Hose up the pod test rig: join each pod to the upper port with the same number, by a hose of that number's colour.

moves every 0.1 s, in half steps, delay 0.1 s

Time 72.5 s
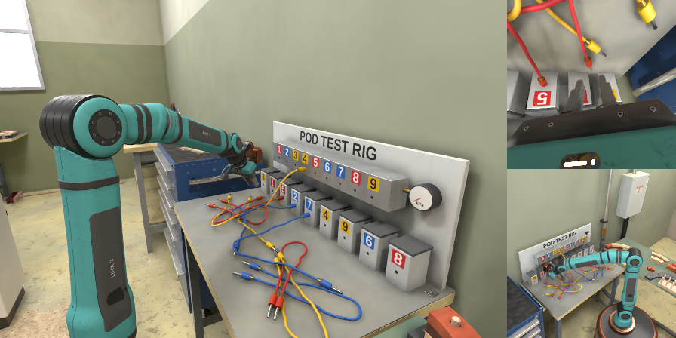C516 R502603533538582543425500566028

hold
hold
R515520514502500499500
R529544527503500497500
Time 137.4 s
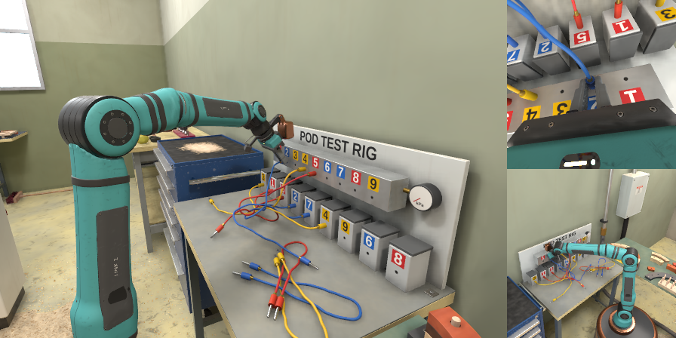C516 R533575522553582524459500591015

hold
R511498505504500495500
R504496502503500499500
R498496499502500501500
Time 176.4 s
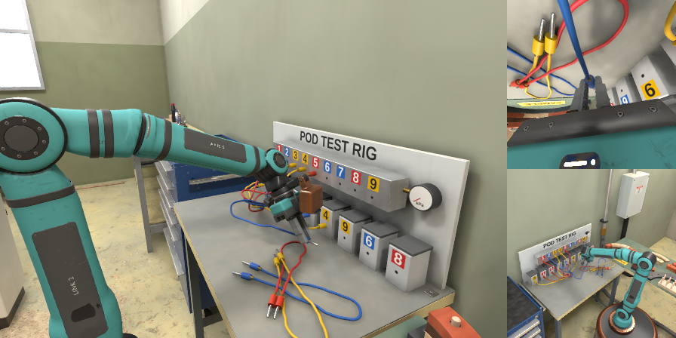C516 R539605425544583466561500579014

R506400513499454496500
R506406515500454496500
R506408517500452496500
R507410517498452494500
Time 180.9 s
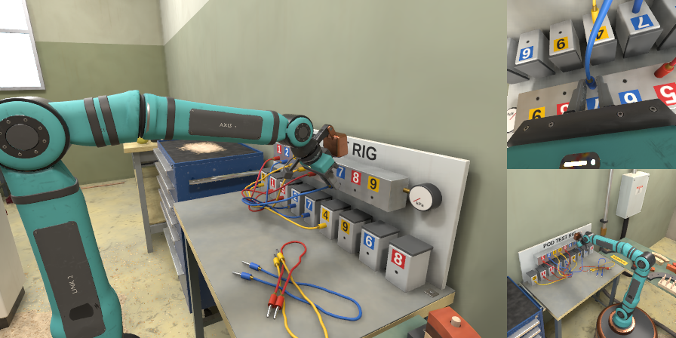C516 R563576450558577527458499591020

R498496499
hold
hold
hold
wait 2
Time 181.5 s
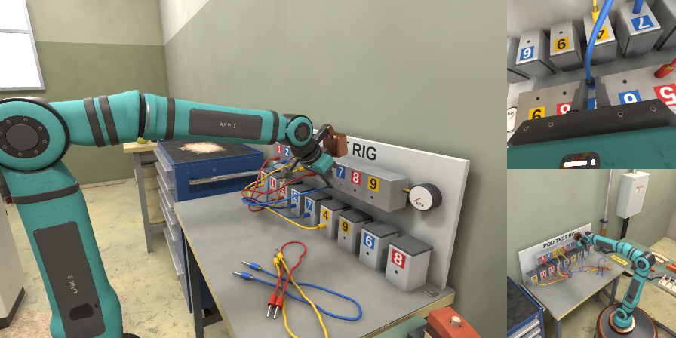C516 R563576450558577527458500591014

R511498505503502495500
R523498513503502493500
R532500517
R536500518505500494500
R532500516
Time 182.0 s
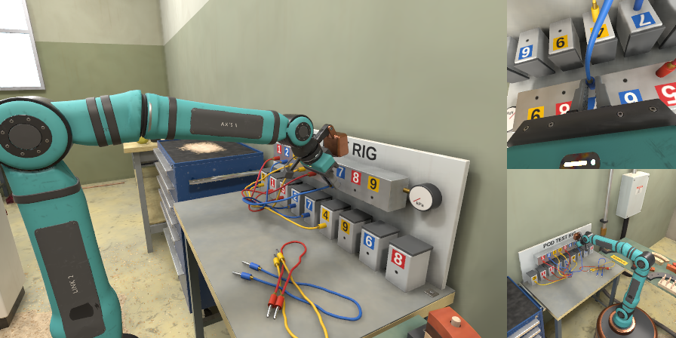C516 R565576451559576526459500591014

R525500513503498493500
R519500511503500493500
hold
R511500505502500495500
R504498502501500498500
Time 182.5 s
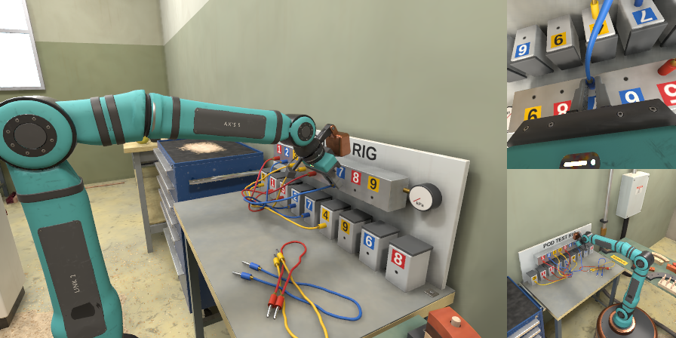C516 R566576452559576526459500591014

R499498497500500500500
R495498496499500502500
hold
R495498496
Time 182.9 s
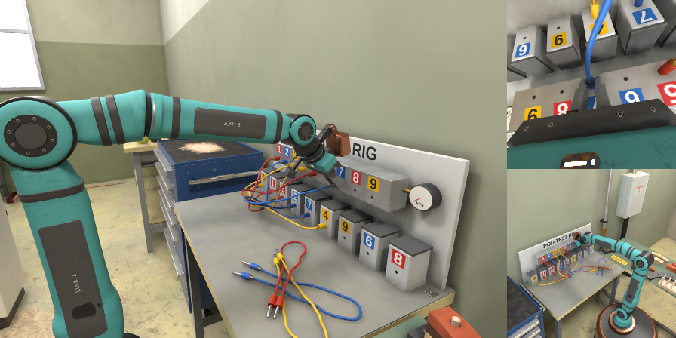C516 R566576452559577526459500591014

hold
hold
R496496498500500500500
hold
hold
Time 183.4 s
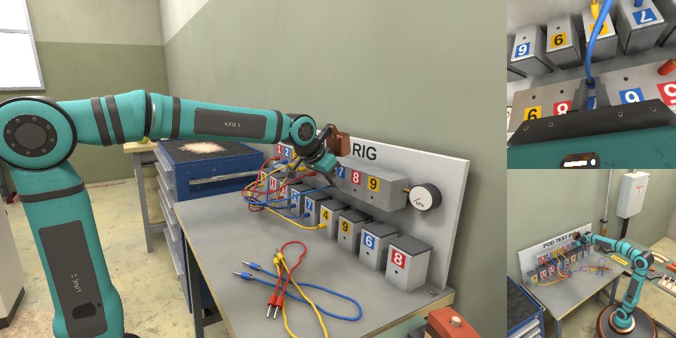C516 R566576452559577527459500591014

hold
R496496498500500500513
hold
hold
hold
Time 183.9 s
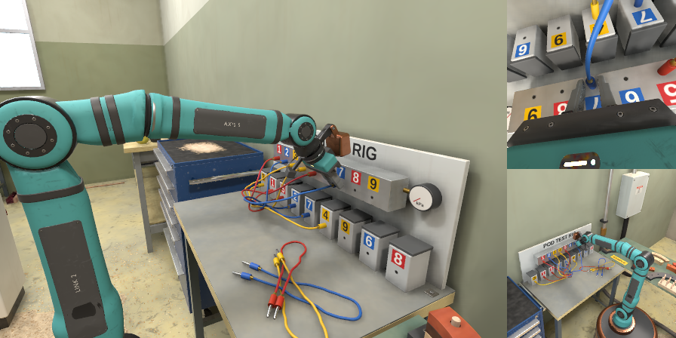C516 R566576451559577527459500591024

R494490493
R483468479
R475446462500506500500
R472430446500520500500
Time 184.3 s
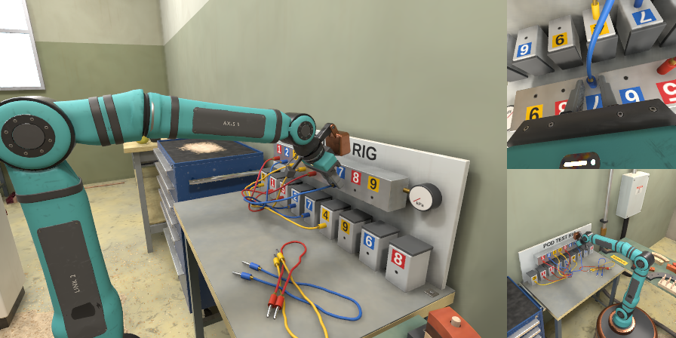C516 R565574450558577527459500591027

R476430437500534500500
R479438431500542500500
R479448427500546500500
R480456426500548500500
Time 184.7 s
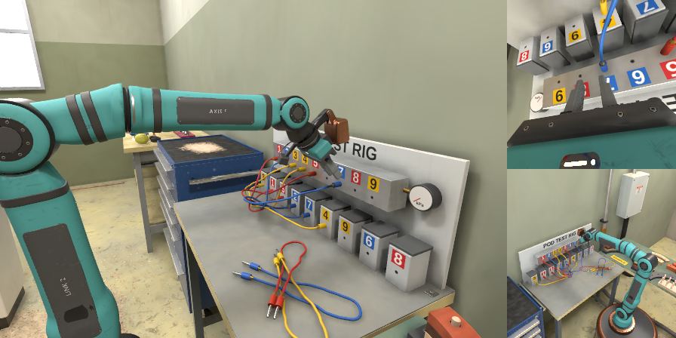C516 R561564441562577518473500596027

R479464426500548500500
R478470426498550500500
R477478426498550500500
R476486426498550500500
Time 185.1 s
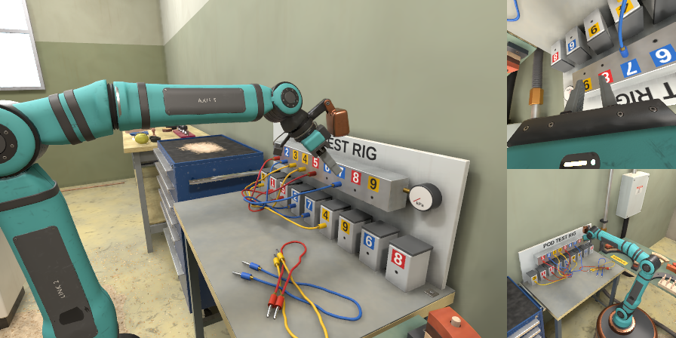C516 R558558430564577503496499600027

R473494428498548500500
R470500430498548500500
R469504433498548500500
R467510437500548500500
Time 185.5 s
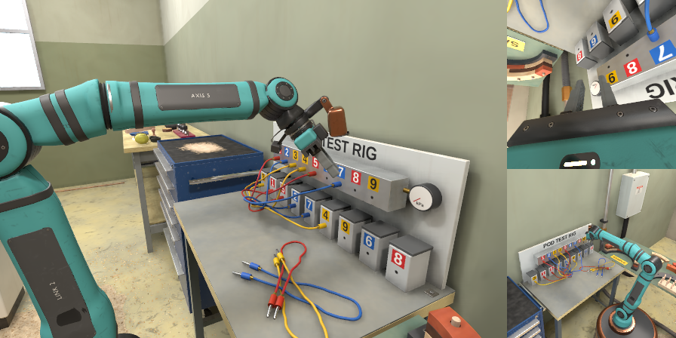C516 R554556417562577483527500596027

R467516438500548500500
R465522441500550500500
R464526444498550501500
R463530448498550501500
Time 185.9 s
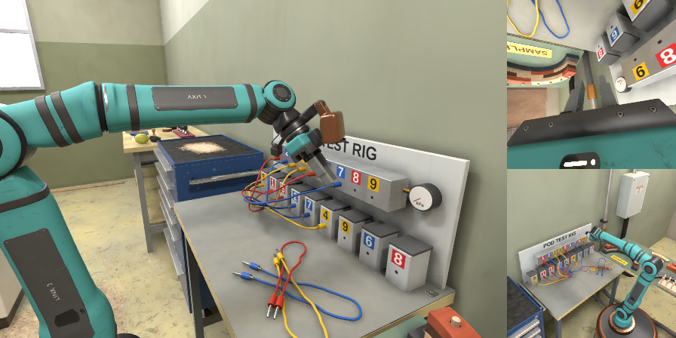C516 R548558406555577467553499585027

R462534451498548501500
R461536454498548501500
R462540458499548501500
R463542461499548501500
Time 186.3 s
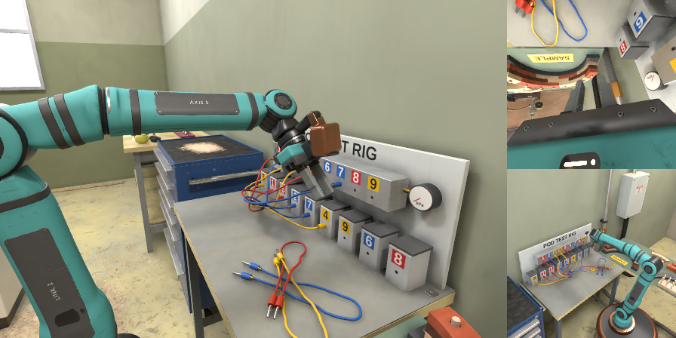C516 R542564398543577453574499567027

R461544465500548500500
R461546469500548500500
R460550473500548500500
R461552474499548502500
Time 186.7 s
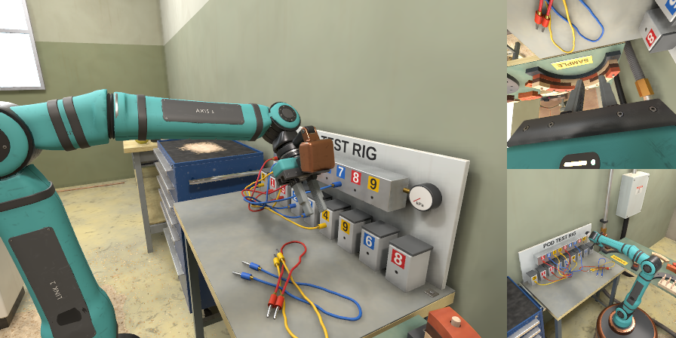C516 R536571392529577443590499544027

R461554478499550502500
R460558481499550502500
R460560486500548500500
R459562489500548500500
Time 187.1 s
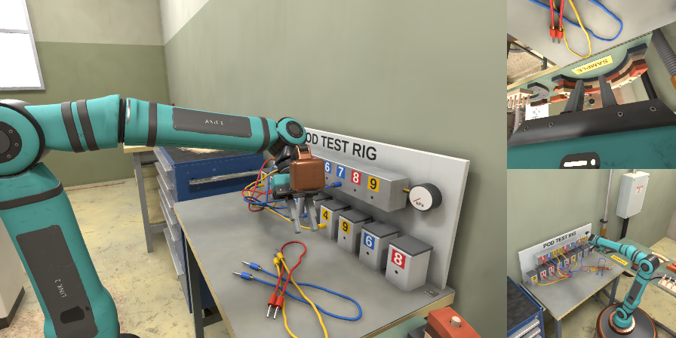C516 R530581388511577437599500517027

R460566494500548500500
R462568497500548502500
R462574501500548502500
R462576506500548502500
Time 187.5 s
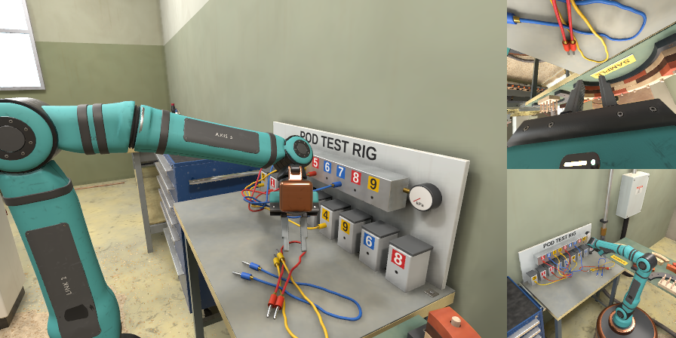C516 R524592387493577436599500489027

R469570508500540500500
R479546507500526500500
hold
hold
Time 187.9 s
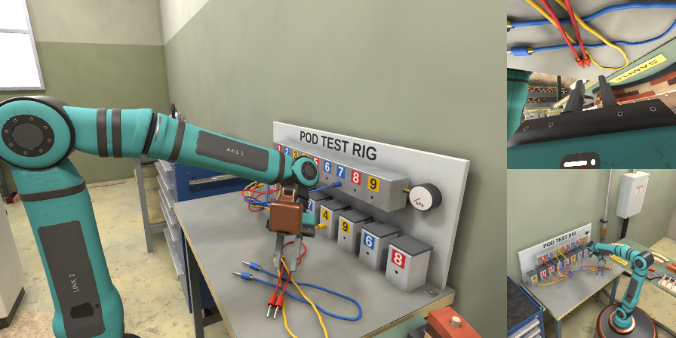C516 R519604388479577439594500466027

hold
hold
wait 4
R506526500506500498500
R512552498513500495500
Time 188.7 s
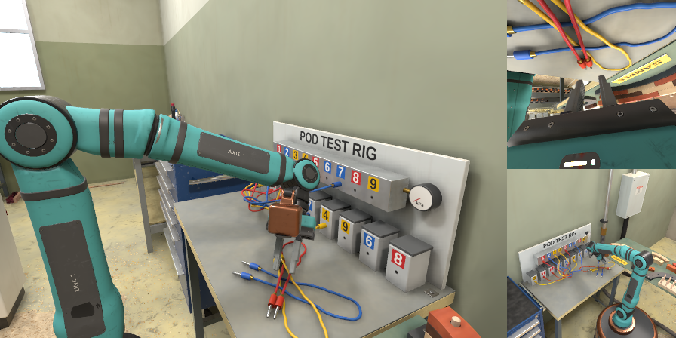C516 R519605388477577440594500465027

R512566498515500494500
R508560499515500494500
R503546501511500496500
R501534502509500495500
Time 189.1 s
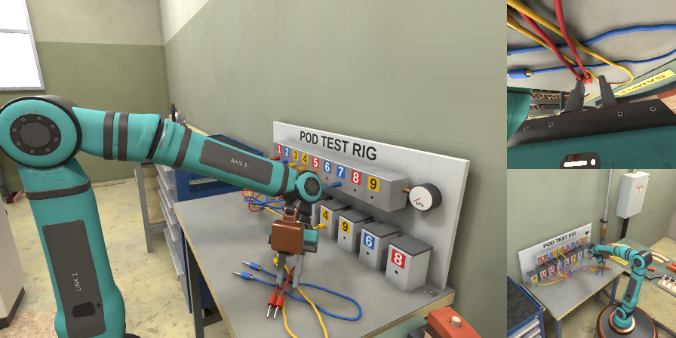C516 R521615388479582446594501465027

R494520502
R487510505
R478502508
R471498509
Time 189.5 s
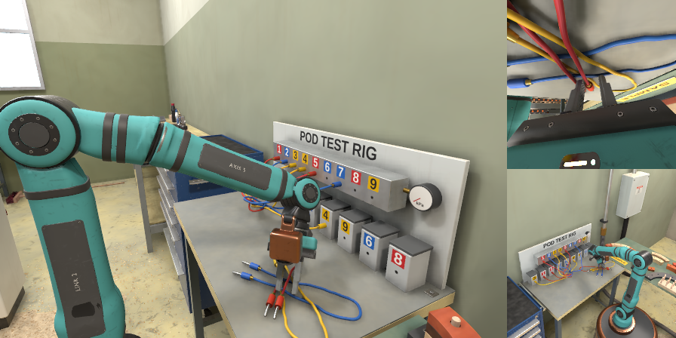C516 R520619389481583448594500465027

R482498503
R496498495
R505498492
hold
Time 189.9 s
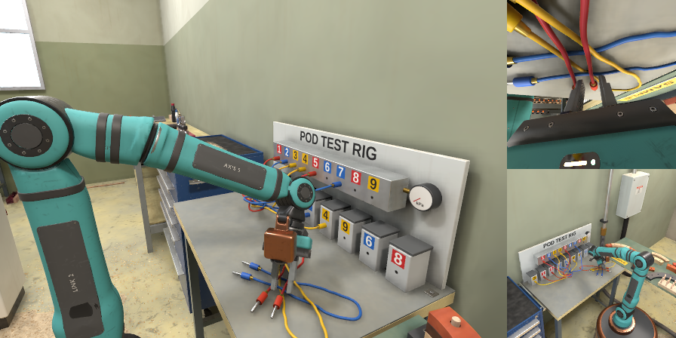C516 R518619389481584448594500465027

hold
hold
hold
R491500486498504494494
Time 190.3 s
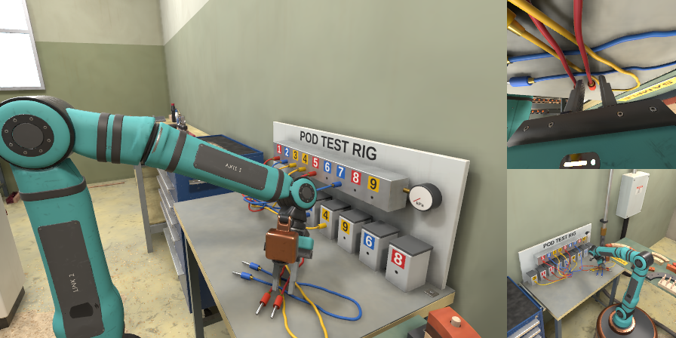C516 R518618388481584449594500465027

R485502476495506487500
R480502469492508479500
R480502471489508477500
R486504477489508479500
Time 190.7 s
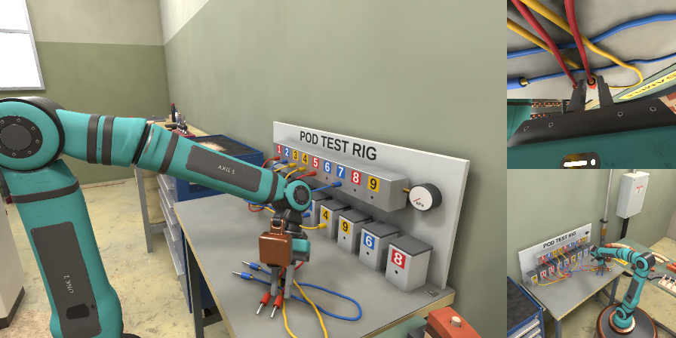C516 R516619385485583447592492462021

R490506482490506482500
R495504489495504489500
hold
R497500499
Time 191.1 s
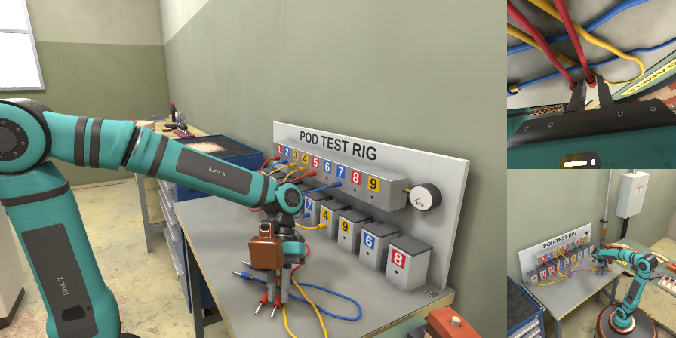C516 R515620382491582443589481459021

R498498501500500500479
hold
R497498499
hold
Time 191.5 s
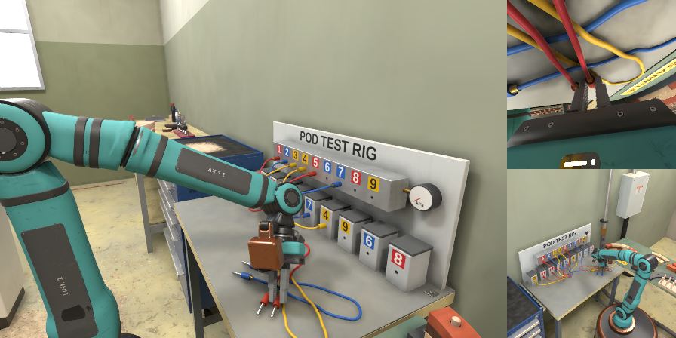C516 R515620382491582443589481459015

hold
hold
R505474506500496500500
R512450512500490500500
R518436510499478503500
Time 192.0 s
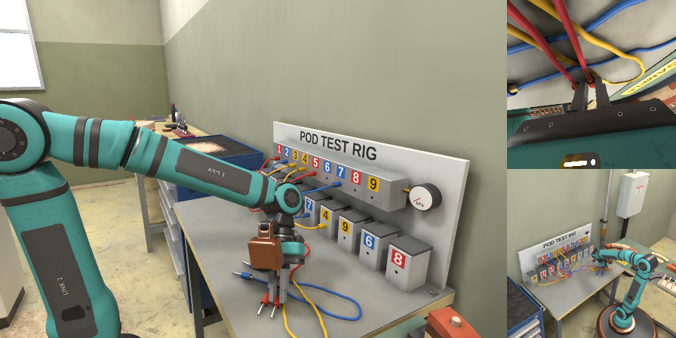C516 R515620382491582443590481460014

R522436501499466503500
R524444490497458503500
R528450482497454503500
R531458477497452503500
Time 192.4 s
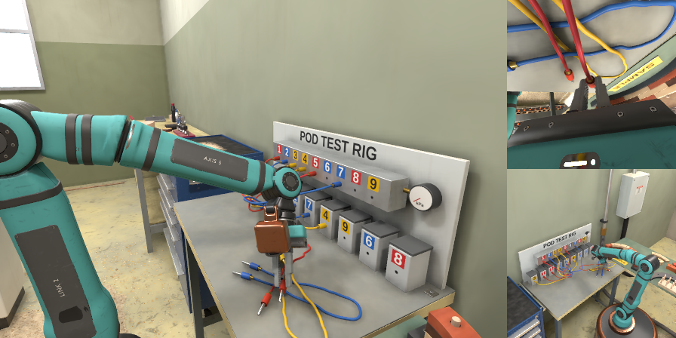C516 R518610383499581442595483475014

R534464473496452503500
R533470470496452502500
R533476470498452502500
R535482469496452502500
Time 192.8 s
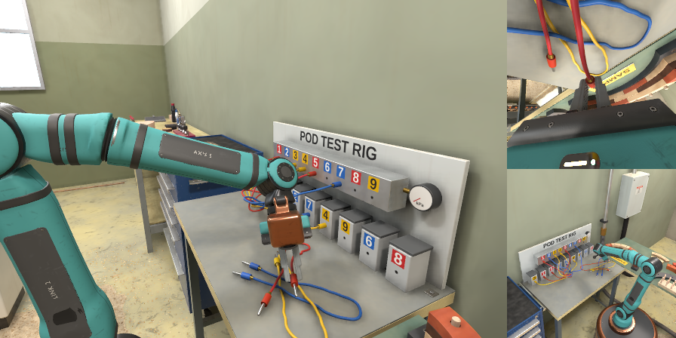C516 R524603379513580442599485502014

R537484471496452502500
R537488471496452501500
R539490474496452501500
R541494477496452501500
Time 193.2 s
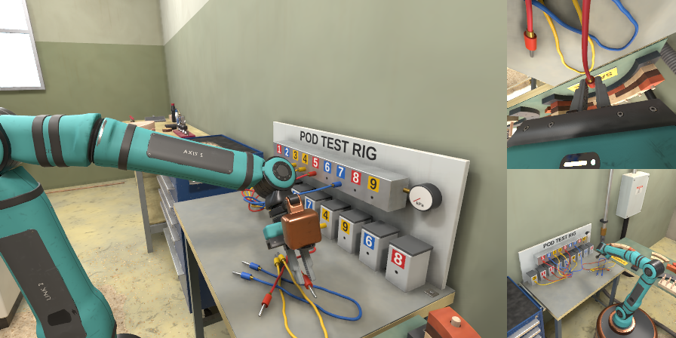C516 R530601374527580446595487529014

R540496481496452500500
R541498484496452500500
R540500486496452500500
R543502490496452499500
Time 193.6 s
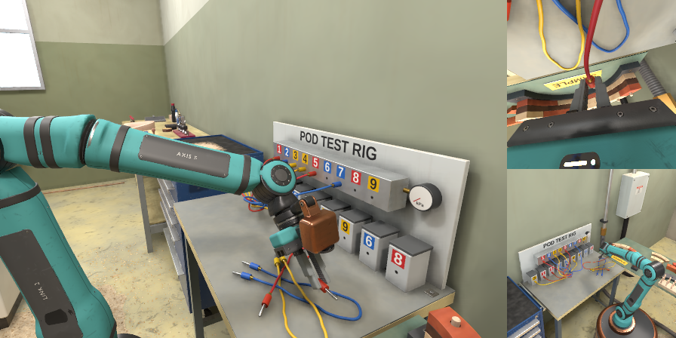C516 R537600371540579454583489554014

R543504493496454499500
R542506497496454499500
R544506499496452499500
R544508504496452498500
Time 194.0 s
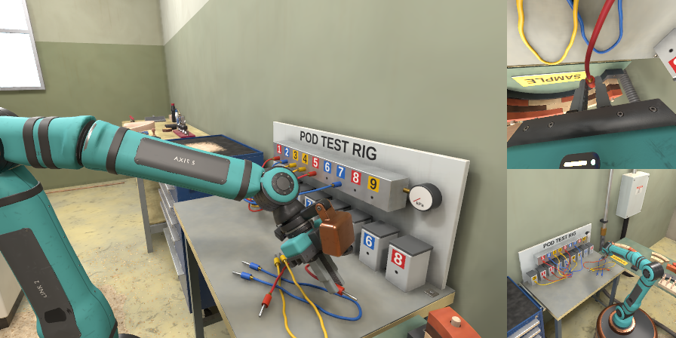C516 R545601370551578464566491575014

R543508510497452500500
R540510514497452499500
R540510519496452497500
R539512522496452497500
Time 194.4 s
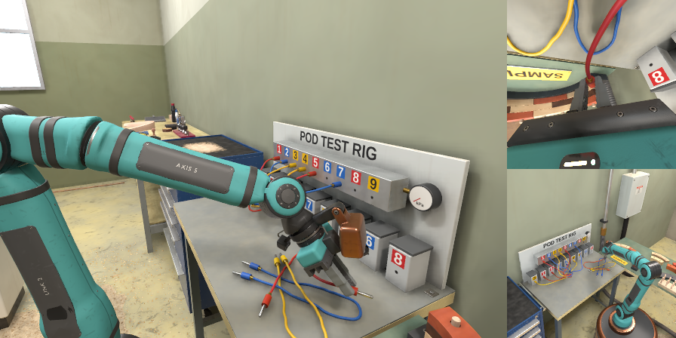C516 R552603371559577478542493590014

R539512523495452498500
R538512528495452497500
R536512531497452497500
R534512535497452496500
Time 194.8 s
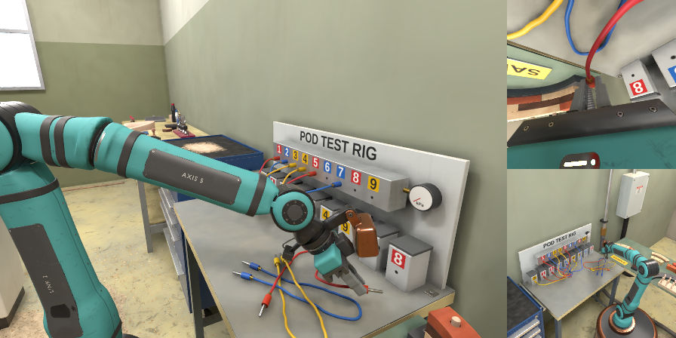C516 R559606375564576493516496599014

R533512535498452496500
R533512539496452496500
R534514541496452496500
R537514544499450494500
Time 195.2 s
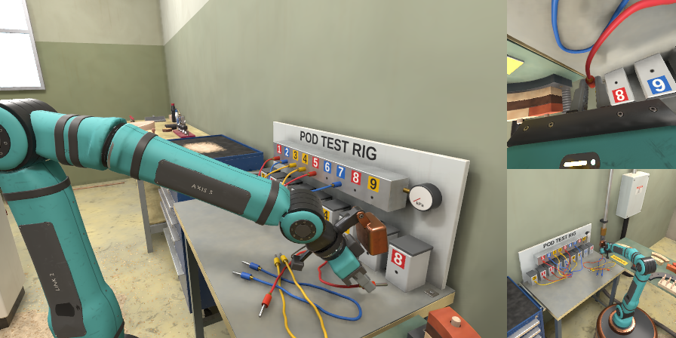C516 R565608381565575509489498599014

R539514544499452494500
R541516541499462496500
R539516536499476497500
R529512524
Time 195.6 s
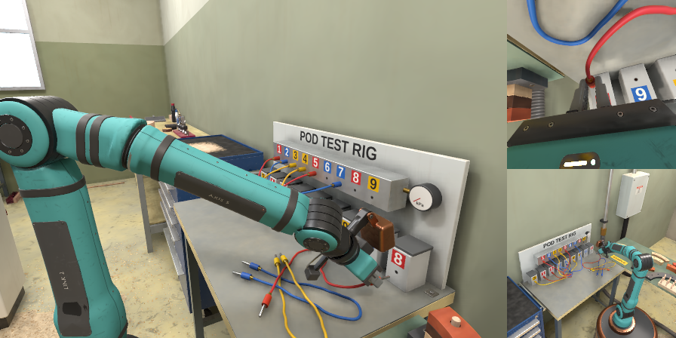C516 R571611387563574524466499594014

R514504513501494498500
hold
hold
hold
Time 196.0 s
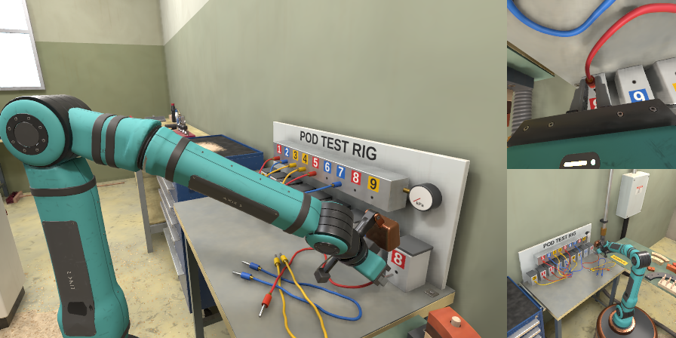C516 R576613391562573529458500591014

hold
R505498503499498502500
R511498505499496502500
R516498508
R518498509
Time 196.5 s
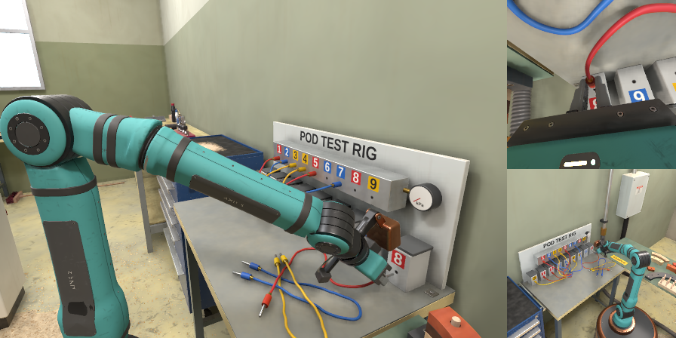C516 R576613391561574529457500590014

R521496512
R523496513499500497500
R525496517502500496500
R526498515502500496500
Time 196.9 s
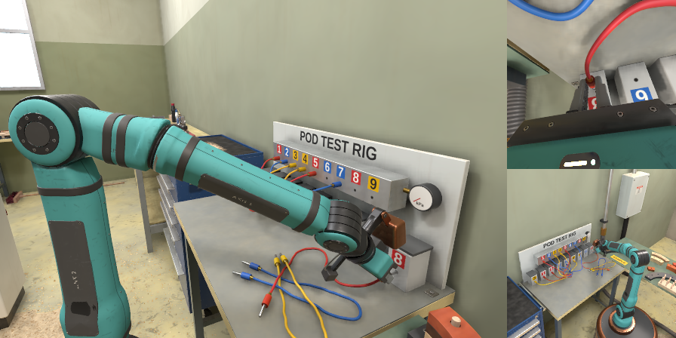C516 R580613393561574529456500590014

R527498517
R531498519503498495500
R531498519
R531500519
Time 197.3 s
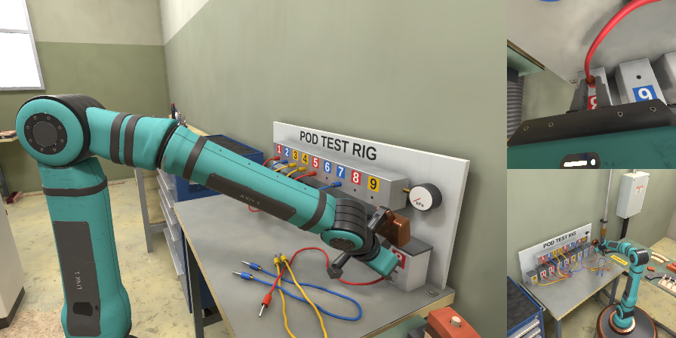C516 R583613395561574529457500590015

R527500517503498495500
hold
R515500514
R514500513
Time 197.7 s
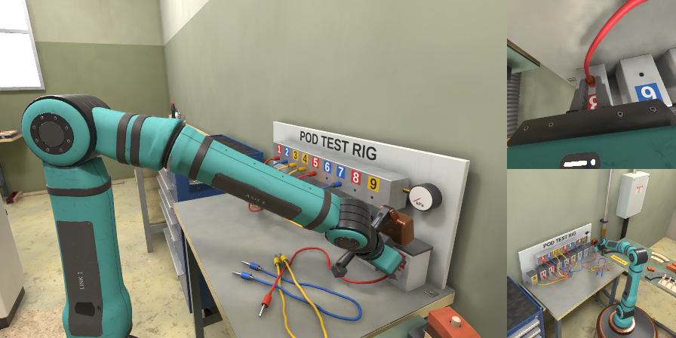C516 R586613396562573529457500590015

R507498508502498496500
R500498500500498500500
R495498497499498502500
R493496497
R493496497499498502500
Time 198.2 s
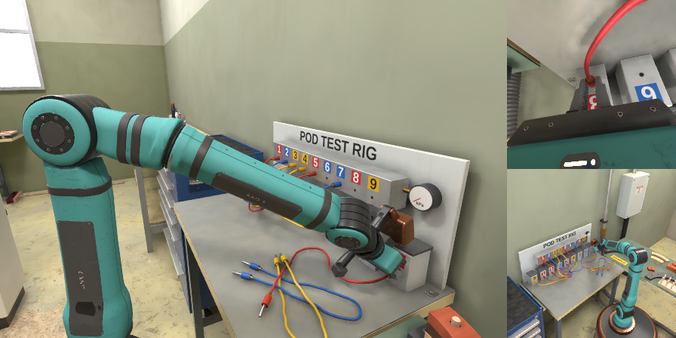C516 R586613396561574529457500590015

R492496498
hold
hold
R496496498500500500500
R496496498
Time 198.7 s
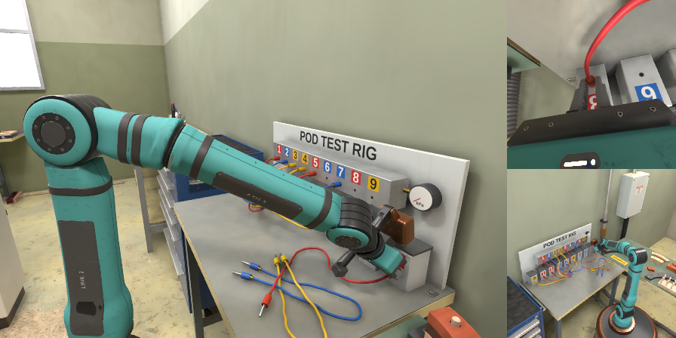C516 R586613396561574529456500590015

hold
hold
R498496499
hold
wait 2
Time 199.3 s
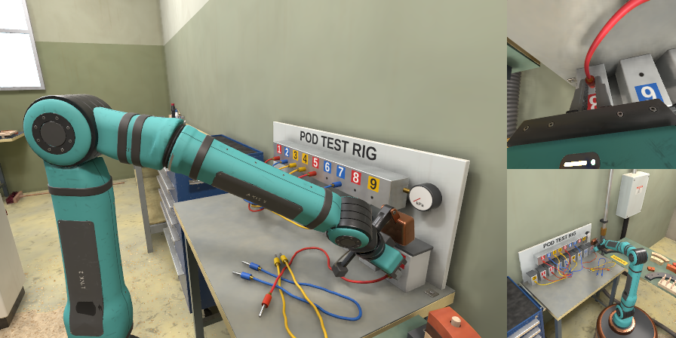C516 R586613396561574529456500590015

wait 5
R498498499500500500513
hold
R497498501
hold
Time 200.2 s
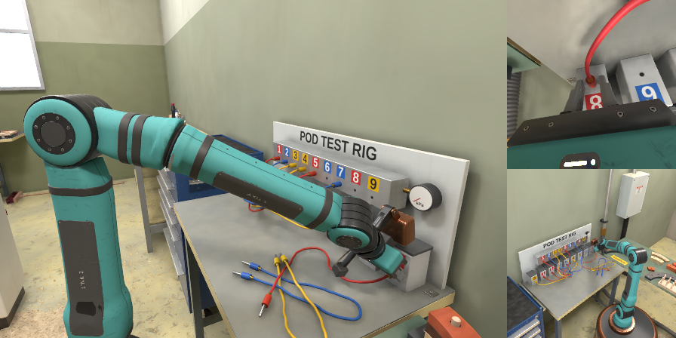C516 R586613396560574529456500590028

R487486498
R466466492
R441450494500492500500
R420446504499478502500
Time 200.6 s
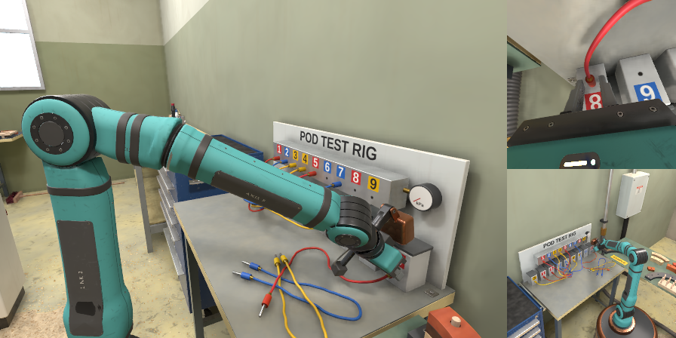C516 R585611395560574529456500590028

R414454516499464502500
R415466523499454502500
R420476528499450502500
R422482531499450502500
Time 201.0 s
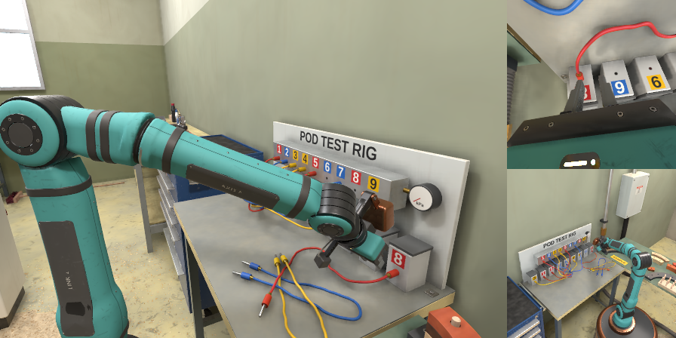C516 R571604397554575538443500582028

R425488532497450503500
R426490532499450504500
R427492530498448504500
R428492529500448503500
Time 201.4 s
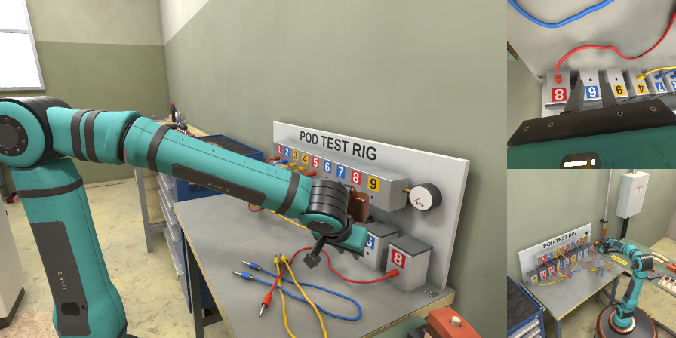C516 R559601402541576551422501562028

R428494530498448501500
R428494531498450501500
R428496531498450501500
R426496530499450503500
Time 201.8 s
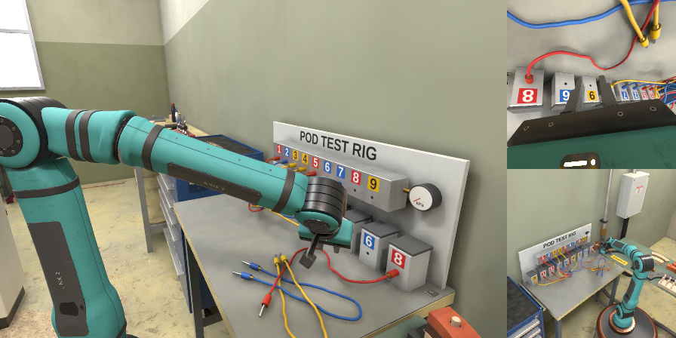C516 R547601407524577559407501537028

R423498529499448503500
R421500530499448502500
R420504530498448500500
R420514530498450500500
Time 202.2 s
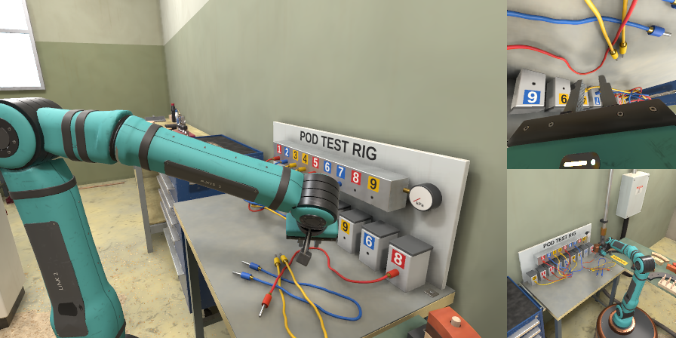C516 R535601412506578563400500509028

R431518526498458500500
R455512516
R479504508500488502500
hold
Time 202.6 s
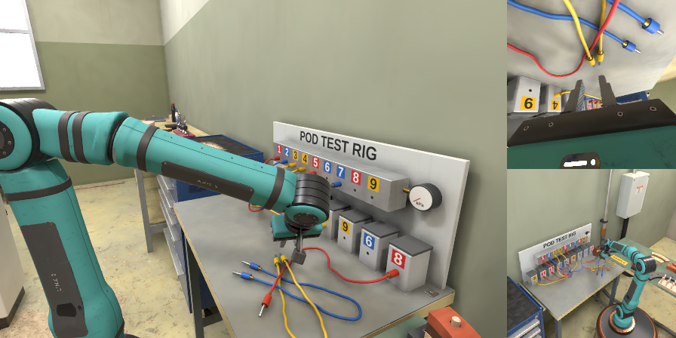C516 R524603416491578561401500485028

hold
hold
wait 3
R496498499
hold
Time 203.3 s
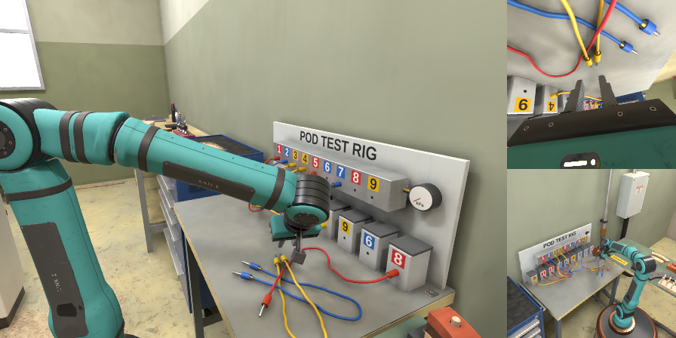C516 R523603416489578561401499483028

hold
hold
R505524505496498497497
R511548508492498497500
R512562510490496496500
